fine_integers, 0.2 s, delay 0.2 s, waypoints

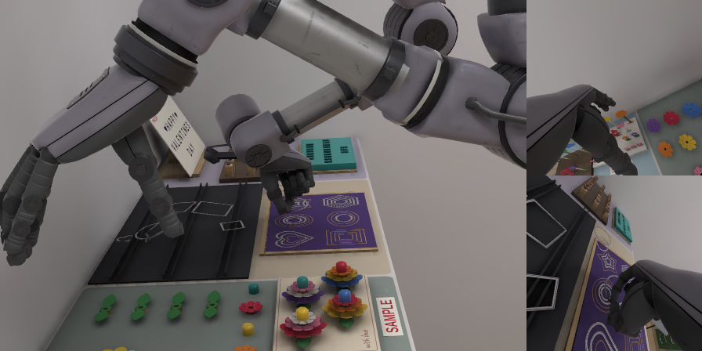R 143 -404 27, -20 12 -97, -53 -85 1, 0, tips 15 39 109, 21 52 109, 5 45 65, -12 42 58, -28 39 53. L 394 281 283, 0 0 -100, -100 0 0, 96, tips 15 12 123, 26 -105 124, 5 -106 125, -16 -106 122, -40 -102 103. Base. Camera 315 870 500, -9 -95 -30, -99 12 -7
14288,-40421,2669,-29472,8434,3555,0,1547,3909,10853,2126,5151,10920,500,4457,6459,-1165,4189,5750,-2753,3931,5260,39370,28137,28275,22224,-22200,3,9600,1502,1198,12309,2592,-10543,12444,500,-10620,12530,-1612,-10636,12167,-3973,-10203,10318,0,0,0

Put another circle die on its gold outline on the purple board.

14273,-40434,2010,-28866,8134,3319,15,1639,4208,10629,2127,4844,10716,500,4459,6450,-1141,4108,5794,-2722,3898,5286,39391,28169,28336,22226,-22194,2,9600,1500,1198,12308,2592,-10543,12443,500,-10620,12530,-1612,-10636,12167,-3973,-10203,10318,1,-7,-2
